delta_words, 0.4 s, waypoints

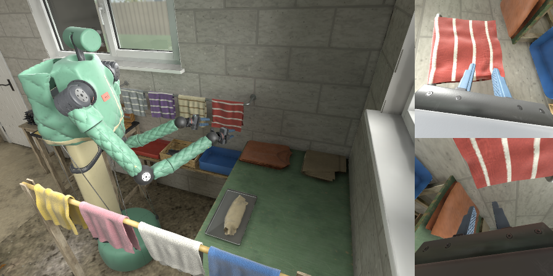R 128 948 1564, 71 24 66, 18 -97 17, 35. L -51 905 1676, 92 21 34, -25 96 9, 35. Base. Camera 1974, -3 53 85, 100 6 0

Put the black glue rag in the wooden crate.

R left 13 up 6 near 13 tipaway 0 L left 16 up 6 near 6 tipaway 0 B500500500
